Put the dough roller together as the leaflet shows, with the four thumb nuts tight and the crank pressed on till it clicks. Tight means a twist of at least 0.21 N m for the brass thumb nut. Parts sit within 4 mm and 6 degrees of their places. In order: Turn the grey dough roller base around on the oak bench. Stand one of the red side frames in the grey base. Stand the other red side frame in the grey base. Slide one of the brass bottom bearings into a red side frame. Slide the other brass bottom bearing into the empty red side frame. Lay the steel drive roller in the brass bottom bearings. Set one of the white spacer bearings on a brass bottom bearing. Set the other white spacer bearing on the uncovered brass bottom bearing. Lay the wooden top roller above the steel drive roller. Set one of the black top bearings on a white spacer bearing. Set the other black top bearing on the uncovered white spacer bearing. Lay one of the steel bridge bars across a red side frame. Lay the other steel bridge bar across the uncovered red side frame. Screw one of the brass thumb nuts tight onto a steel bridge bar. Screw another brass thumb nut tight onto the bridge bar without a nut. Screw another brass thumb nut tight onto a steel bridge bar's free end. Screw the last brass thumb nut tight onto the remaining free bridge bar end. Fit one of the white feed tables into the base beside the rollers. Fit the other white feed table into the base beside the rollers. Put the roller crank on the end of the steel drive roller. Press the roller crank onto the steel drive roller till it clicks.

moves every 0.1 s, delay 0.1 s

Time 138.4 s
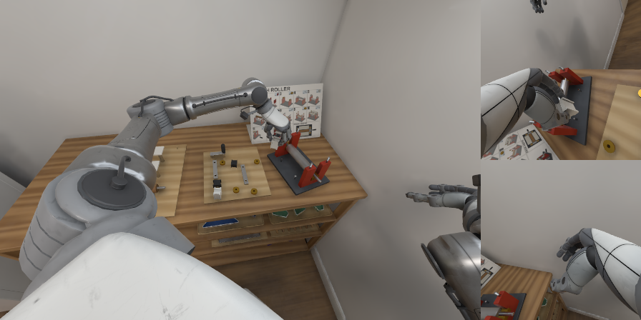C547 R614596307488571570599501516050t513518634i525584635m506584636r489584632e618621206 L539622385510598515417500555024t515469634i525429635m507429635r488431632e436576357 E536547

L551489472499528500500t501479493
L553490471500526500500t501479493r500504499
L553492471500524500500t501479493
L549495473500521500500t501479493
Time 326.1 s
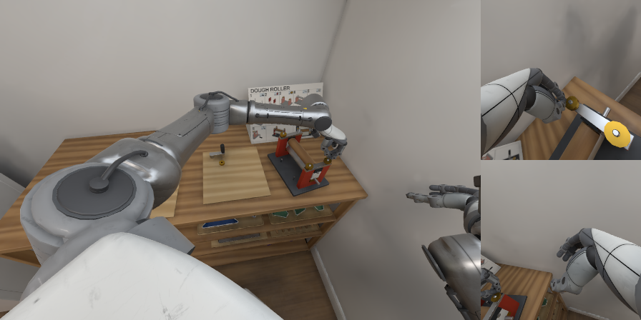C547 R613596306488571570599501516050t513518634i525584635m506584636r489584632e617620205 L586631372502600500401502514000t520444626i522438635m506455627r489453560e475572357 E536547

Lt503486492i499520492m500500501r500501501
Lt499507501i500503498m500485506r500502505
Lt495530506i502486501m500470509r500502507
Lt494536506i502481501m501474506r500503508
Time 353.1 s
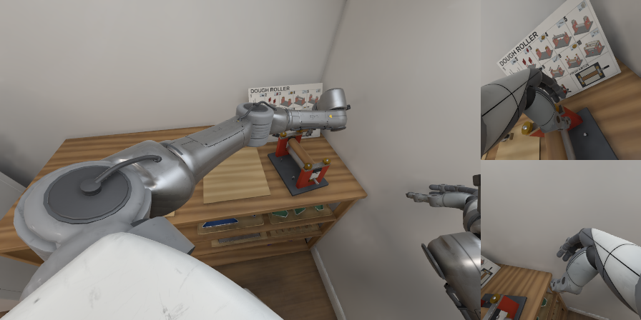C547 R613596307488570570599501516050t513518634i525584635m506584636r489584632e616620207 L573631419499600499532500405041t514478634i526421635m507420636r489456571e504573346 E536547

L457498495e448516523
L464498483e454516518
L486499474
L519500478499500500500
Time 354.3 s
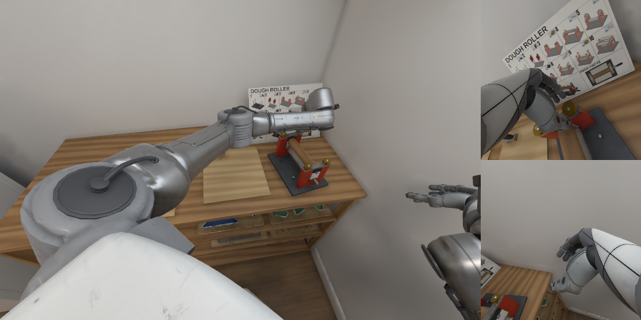C547 R614596306488570570599501516050t513518634i525584635m506584636r489584632e618621206 L562631416501600500532500405041t514478634i526421635m507421636r489456571e489581351 E536547

L530500485
L545501504
L532498520
L505498524
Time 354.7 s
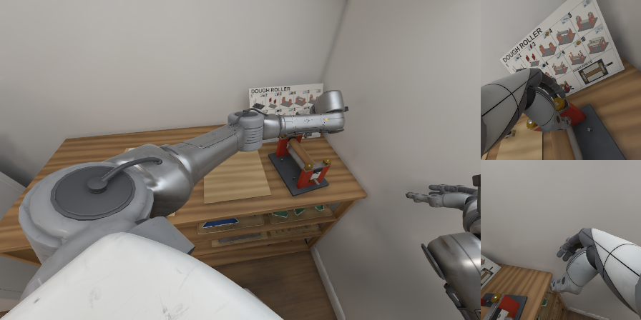C547 R614596307488571570599501516050t513518634i525584635m506584636r489584632e617621206 L573631415500600499532499405043t514478634i526420636m506417636r489456571e500579347 E536547

L476498513
L460498498e453522520
L459498491
L474499494
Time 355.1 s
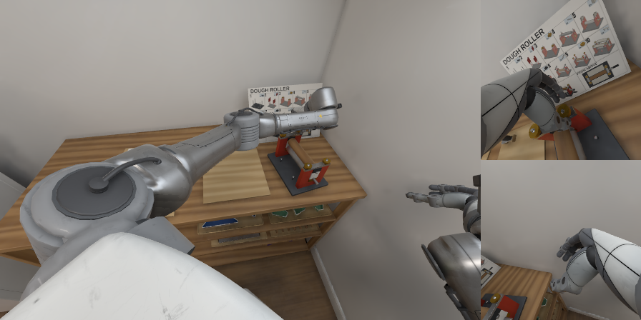C547 R613596306488570570599501516050t513518634i525584635m506584636r489584632e617620207 L564631419500600500532500405042t514480634i526421635m507421636r489456571e497579348 E536547

hold
L501499498
hold
L501498493
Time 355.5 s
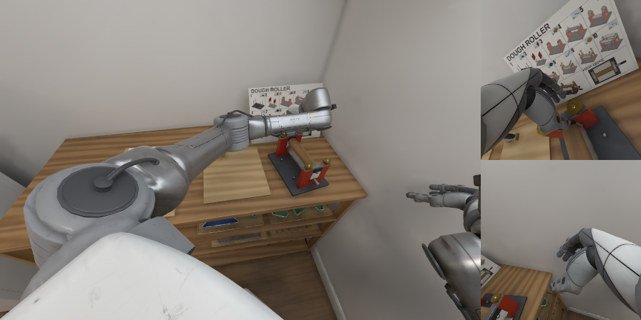C547 R613596307488570570599501516050t513518634i525584635m506584636r489584632e617620207 L561631418500600500532500405041t514478634i526421635m507421636r489456571e489583350 E536547

L503498481
L513499478
L532500491
L541500510
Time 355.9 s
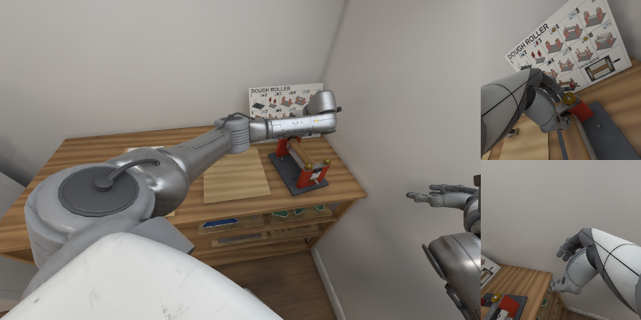C547 R614596306488570570599501516050t513518634i525584635m506584636r489584632e618620206 L565631412500600500532500405042t514478634i525419636m507421636r489456571e491584349 E536547

L527499522
L500499523
L473498510e478510510
L457498496e450526520
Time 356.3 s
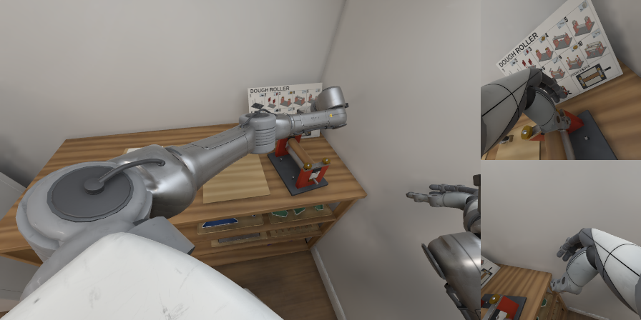C547 R613596307488570570599501516050t513518634i525584635m506584636r489584632e616620207 L571631421500600499532499405041t514478634i526421635m507421636r489456571e506577343 E536547

L462498484
L484499474
L515499477
L540501494
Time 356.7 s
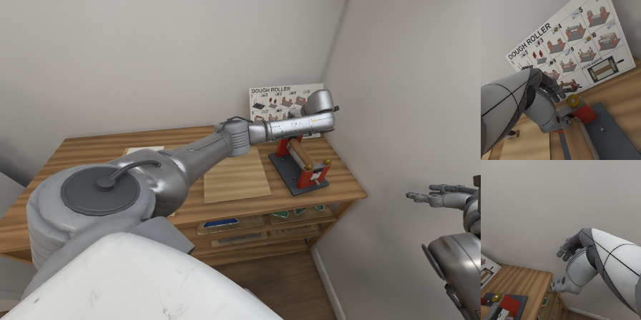C547 R614596306488571570599501516050t513518634i525584635m506584636r489584632e618621206 L563631413501600500532500405041t514478634i526421635m507421636r489456571e491587348 E536547

L540499513
L520499523
L493498521
L470498507e474515511
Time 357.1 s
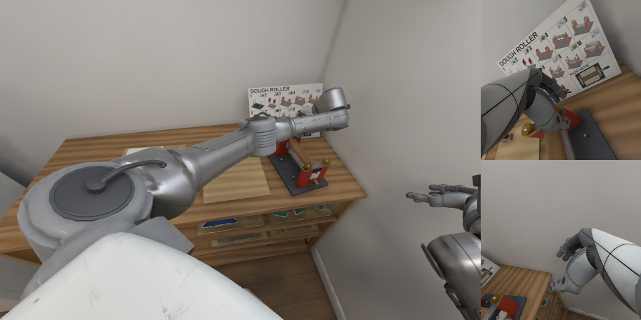C547 R613596307488570570599501516050t513518634i525584635m506584636r489584632e616621207 L573631419500600499532499405041t514478634i526421635m507421636r489456571e507579341 E536547

L457499494
L466499483
L488499473
L519500478
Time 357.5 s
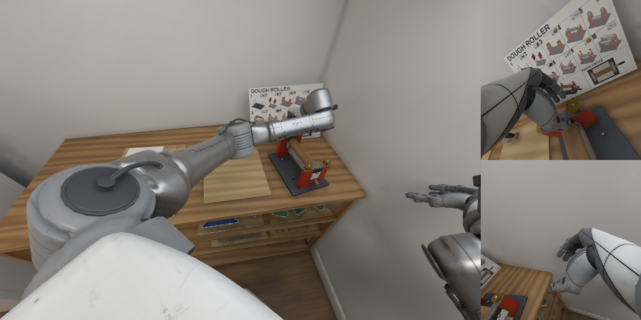C547 R614596306488570570599501516050t513518634i525584635m506584636r489584632e618621206 L562631416501600500532500405041t514478634i526421635m507421636r489456571e493588346 E536547

L543501496
L539499516e561462480
L517498525
L487497519
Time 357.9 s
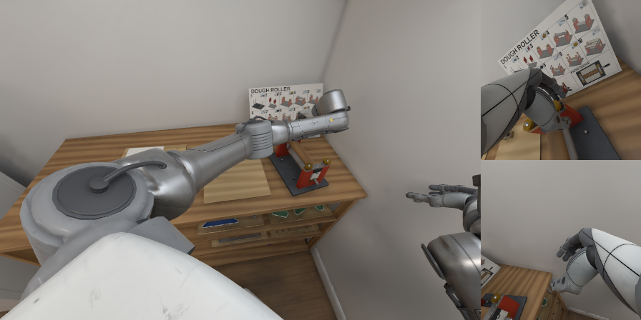C547 R613596307488570570599501516050t513518634i525584635m506584636r489584632e616621207 L574631419500600499532499405041t514478634i526421635m507420636r489456571e509579341 E536547

L467497504e468521513
L457499491e451535515
L470499481
L494499473
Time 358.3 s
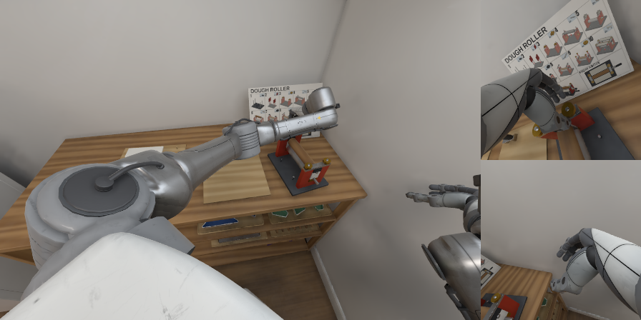C547 R613596306488570570599501516050t513518634i525584635m506584636r489584632e617621207 L563630418501600500532500405041t514479634i526421635m507421636r489456571e497587345 E536547

L524500482
L545501500
L535499517e557460482
L511498525e537467488
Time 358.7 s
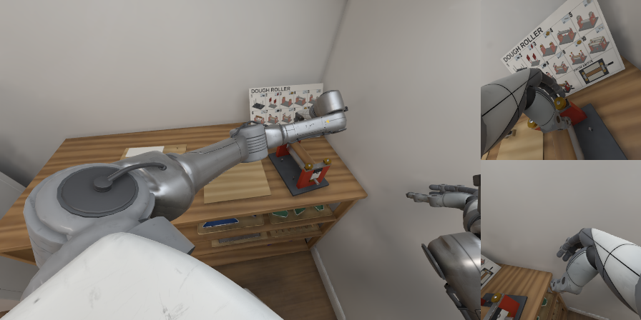C547 R614596307488571570599501516050t513518634i525584635m506584636r489584632e618621206 L573631415500600499532499405043t514478634i526420636m506416636r489456571e503587342 E536547

L481498517e495498504
L464498500e463526514
L457498489
L474499479
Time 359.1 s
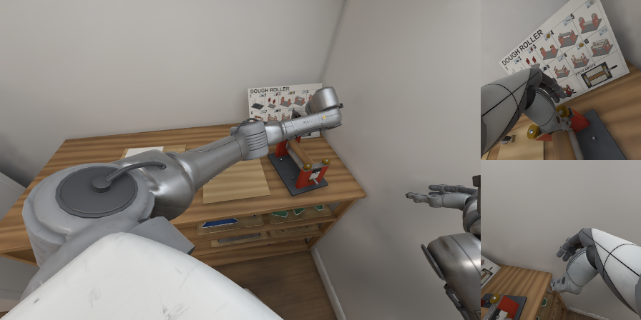C547 R613596306488570570599501516050t513518634i525584635m506584636r489584632e617621206 L566631419500600500532500405042t514480634i526421635m507421636r489456571e502585343 E536547

L500499473
L529500485
L544500504
L531499520e554458484
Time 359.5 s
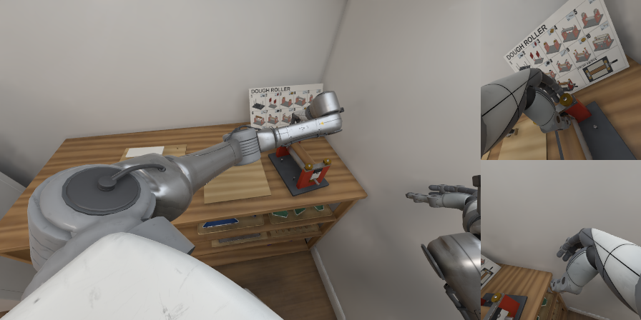C547 R614596307488571570599501516050t513518634i525584635m506584636r489584632e618621206 L571631414500600499532499405044t514478634i526419636m506417636r489456571e505587341 E536547

L505498524e530471493
L477498515e489504507
L463498499e461529514
L460498488e453535513
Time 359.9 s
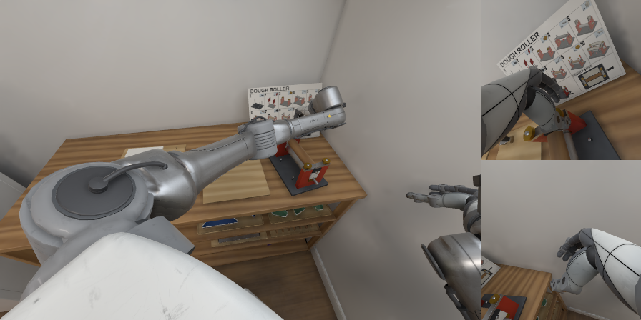C547 R613596306488570570599501516050t513518634i525584635m506584636r489584632e616621207 L569631420500600499532500405041t514478634i526421635m507421636r489456571e507582341 E536547

L476499478e471526503
L502500474e498512495
L532500487
L544500506
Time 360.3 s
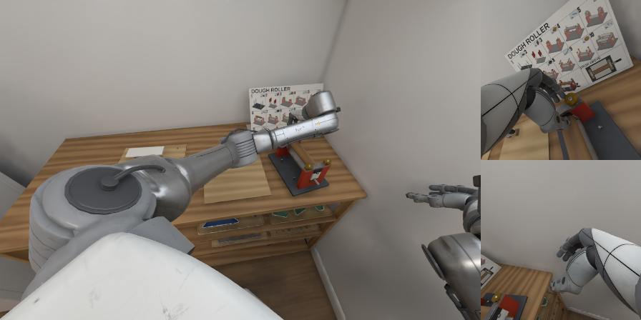C547 R614596306488571570599501516050t513518634i525584635m506584636r489584632e618621207 L567631413501600500532500405042t514478634i525417636m507421636r489456571e500592342 E536547

L529498520
L502498523
L476498512
L461499498
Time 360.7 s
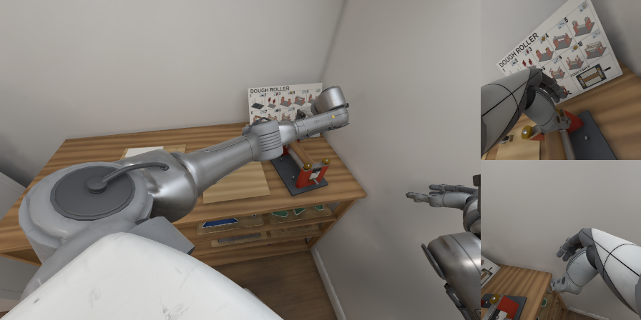C547 R613596306488570570599501516050t513518634i525584635m506584636r489584632e616620207 L572631421500600499532499405041t514478634i526421635m507421636r489456571e510581338 E536547

L460499491
L474499494
hold
L500500498
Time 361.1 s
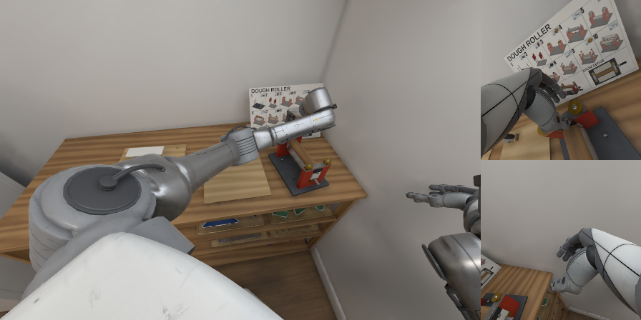C547 R614596306488570570599501516050t513518634i525584635m506584636r489584632e618621206 L561631418501600500532500405041t514478634i526421635m507421636r489456571e496592343 E536547

hold
hold
hold
L497498499
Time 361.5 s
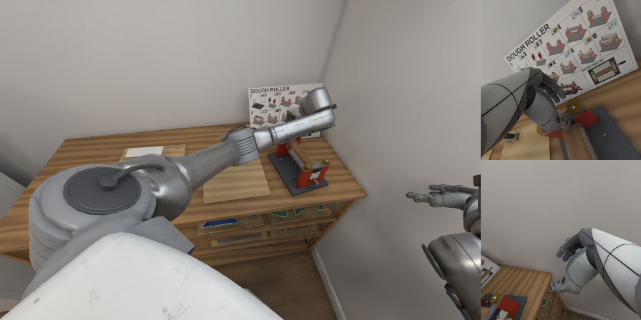C547 R613596306488570570599501516050t513518634i525584635m506584636r489584632e617621206 L561631418500600500532500405041t514478634i526421635m507421636r489456571e495592343 E536547

hold
L498499499
hold
hold
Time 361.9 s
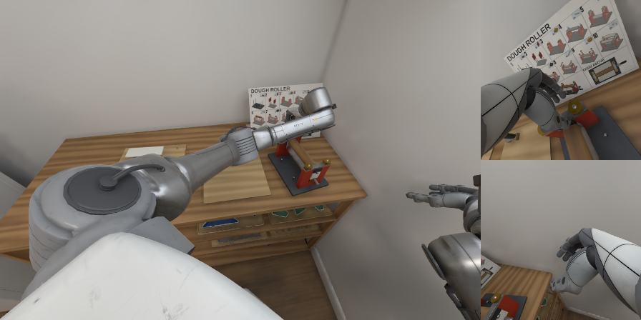C547 R613596306488570570599501516050t513518634i525584635m506584636r489584632e617621206 L561631418500600500532500405041t514478634i526421635m507421636r489456571e495592344 E536547

L504499485
L512499475501500500500
L530499485
L542499505
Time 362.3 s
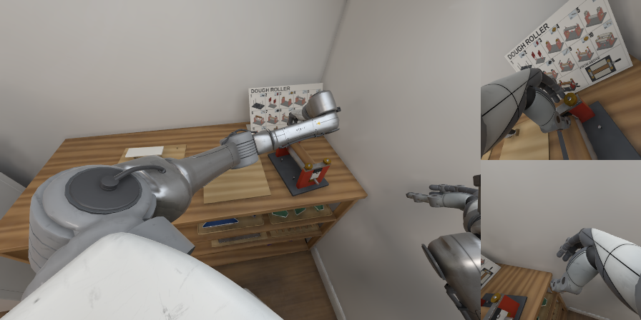C547 R614596306488570570599501516050t513518634i525584635m506584636r489584632e617621206 L564631412500600501532500405041t514478634i526420636m507421636r489456571e495594342 E536547

L531498520e552454487
L506498525i500503500e529466496
L479497516i500501500
L465498500
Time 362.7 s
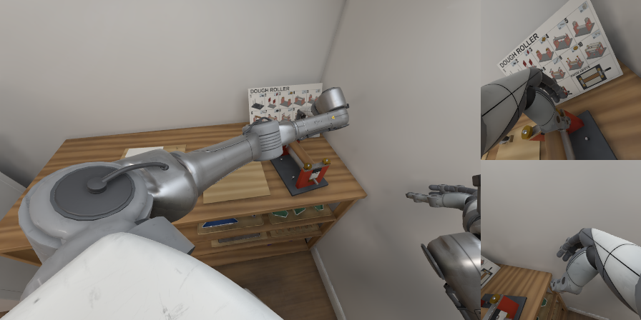C547 R613597307488570570599501516050t513518634i525584635m506584636r489584632e616621207 L572631421499600500532500405040t514478634i526421636m507421636r489456571e510581338 E536547

L459499489
L474499480
L498499473
L527500484
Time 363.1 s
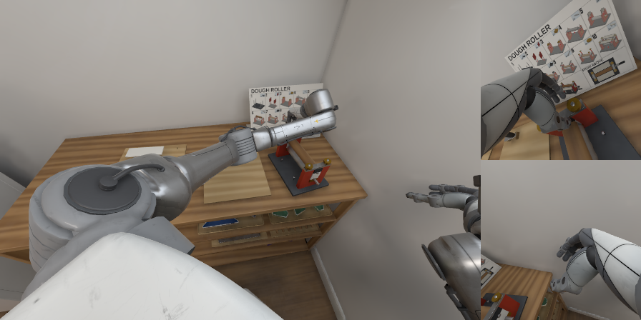C547 R614596306488570570599501516050t513518634i525584635m506584636r489584632e618621206 L563631415501600501532501405040t514478634i526421635m507421636r489456571e495592343 E536547

L544500503e555464484
L533498519e553454488
L508497526e532465493
L480498516e492500506
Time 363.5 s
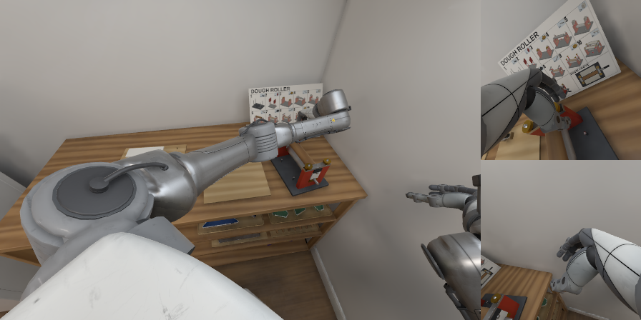C547 R613597307488570570599501516050t513518634i525584635m506584636r489584632e616621207 L574631418499600500532500405041t514478634i526421636m507420636r489456571e508583339 E536547

L463498500e462528514
L458498489
L474498480
L500499474
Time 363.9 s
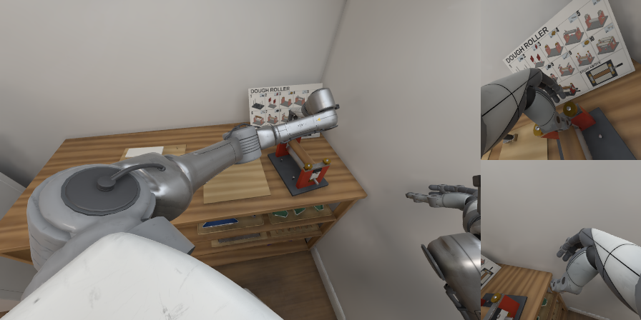C547 R614596306488570570599501516050t513518634i525584635m506584636r489584632e618621206 L562631416501600501532501405041t514478634i526421635m507421636r489456571e495592343 E536547

L529500485
L544500504
L531499520e552455487
L505498525e528467495
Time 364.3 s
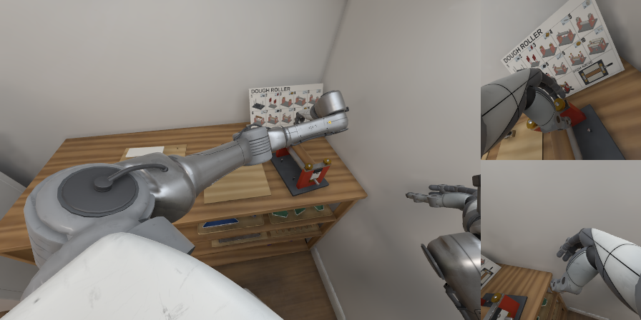C547 R614596307488571570599501516050t513518634i525584635m506584636r489584632e617621206 L574631415500600500532500405043t514478634i526420636m506417636r489456571e505588340 E536547

L478497516e486498511
L464498500
L459499490
L474499480
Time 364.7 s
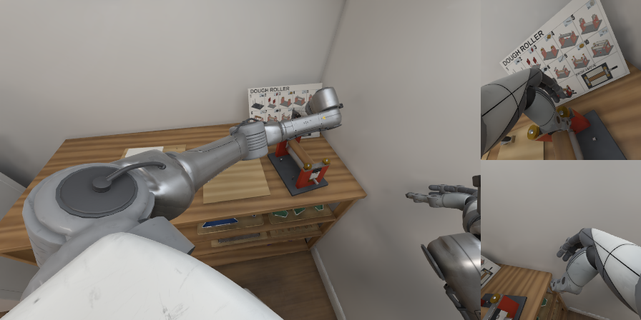C547 R613596306488570570599501516050t513518634i525584635m506584636r489584632e617621206 L566631419500600501532501405043t513481634i526421635m507421636r489456571e502585343 E536547

L497500473
L526500484
L544500502e557466483
L533498519e556459484
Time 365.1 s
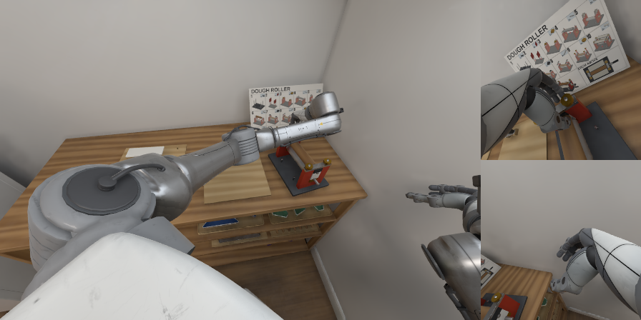C547 R614596307488570570599501516050t513518634i525584635m506584636r489584632e618621206 L569631414500600501532501405043t514478634i525417636m507421636r489456571e497591343 E536547

L508497525
L479498515
L463498500e461528514
L458499488
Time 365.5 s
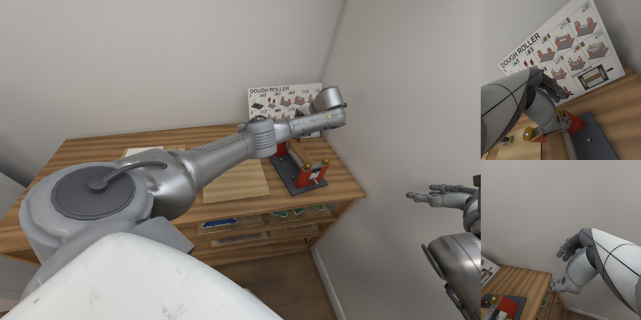C547 R613596306488570570599501516050t513518634i525584635m506584636r489584632e616621207 L569631420500600500532501405040t514478634i526421635m507421636r489456571e507581341 E536547

L475499479
L501499474
L530500487
L544499503
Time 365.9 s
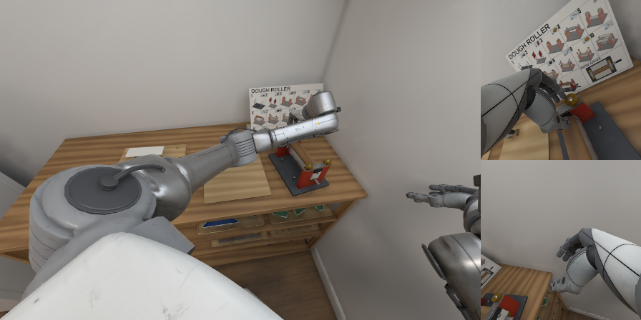C547 R614596306488571570599501516050t513518634i525584635m506584636r489584632e618621206 L565631412501600501532501405041t514478634i526421636m507421636r489456571e495593343 E536547

L534498506
hold
L500498499m500505498
Lm500502499
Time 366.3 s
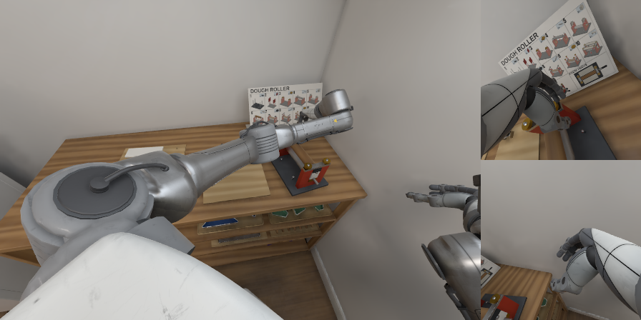C547 R613596306488570570599501516050t513518634i525584635m506584636r489584632e616620207 L575631415500600500532500405041t514478634i526421635m507420636r489456571e509584338 E536547

hold
hold
L494500512
L487500523
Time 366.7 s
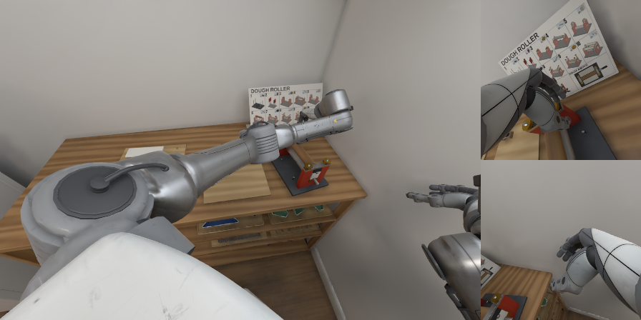C547 R613596306488570570599501516050t513518634i525584635m506584636r489584632e617621206 L575631415500600501532500405040t514478634i526421635m507421635r489456571e510584338 E536547

L476499515
L465499498m500499500e463529512
L461499486
L475498478
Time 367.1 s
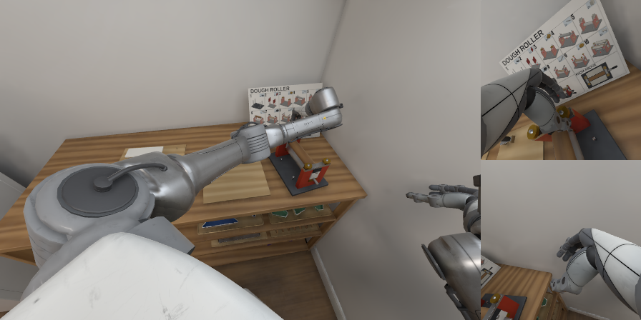C547 R613596306488570570599501516050t513518634i525584635m506584636r489584632e616621206 L565631419500600501532501405043t513480634i526421635m507421635r489456571e503587341 E536547

L501498474
L531499487
L544500506
L530498521
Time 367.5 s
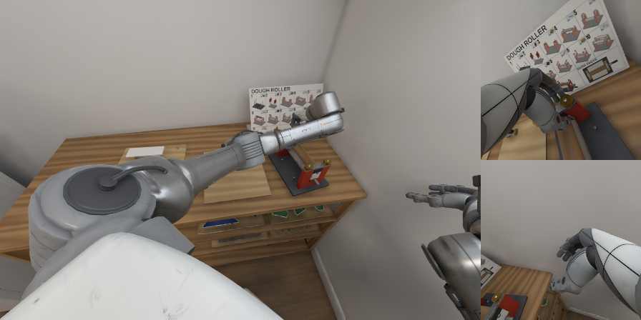C547 R614596307488570570599501516050t513518634i525584635m506584636r489584632e618621206 L570631414500600500532500405043t514478634i526417636m507419635r489456571e501593340 E536547

L503498524
L476498513
L462498497
L460498487
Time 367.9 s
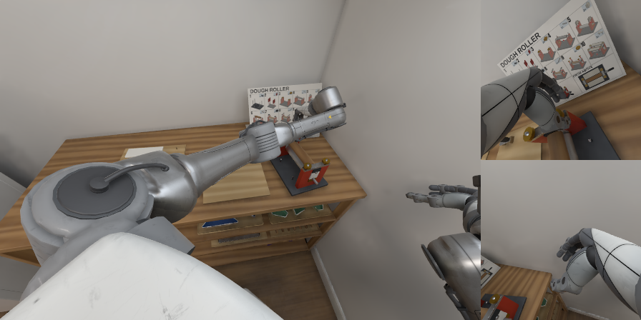C547 R613597306488570570599501516050t513518634i525584635m506584636r489584632e616621207 L568631421500600500532500405041t514479634i526421635m507420635r489456571e509583339 E536547

L478498478
L504499474
L532500487
L544500506
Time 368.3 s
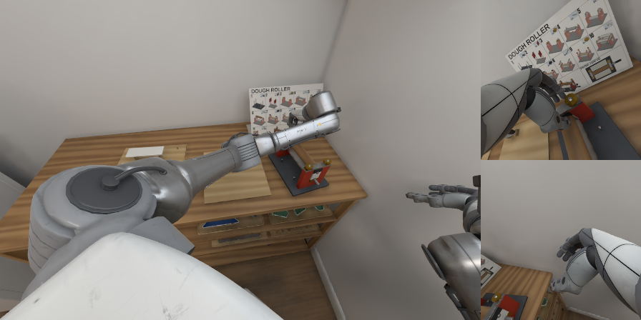C547 R614596306488571570599501516050t513518634i525584635m506584636r489584632e618621206 L565631413501600501532501405041t514478634i526420636m507420635r489456571e497596340 E536547

L528498521e549452490
L502497524500501500500
L476497514m500502500e486505508
L462498498m500501500e462534512
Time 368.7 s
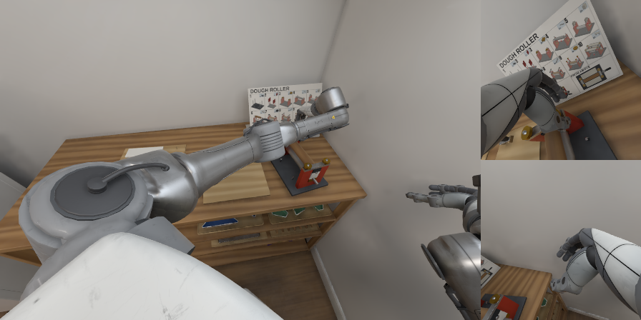C547 R613597306488570570599501516050t513518634i525584635m506584636r489584632e616621207 L572631421499600500532500405041t514478634i526421635m507420635r489456571e511581337 E536547

L460499487
L478498478
L504499474
L532500487
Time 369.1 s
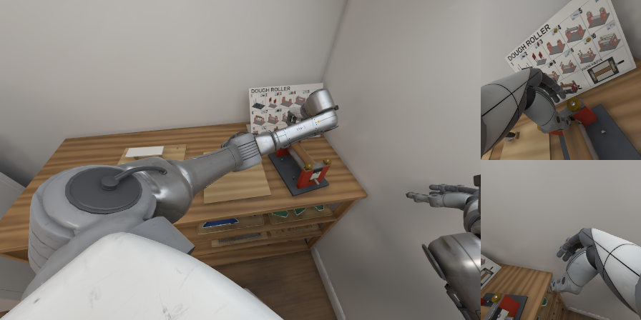C547 R614596306488571570599501516050t513518634i525584635m506584636r489584632e618621206 L563630414501600501531500405040t514478634i526421635m507421635r489456571e498595340 E536547

L544500505e553456488
L528498521e546450492
L502497525e523467498
L477497514
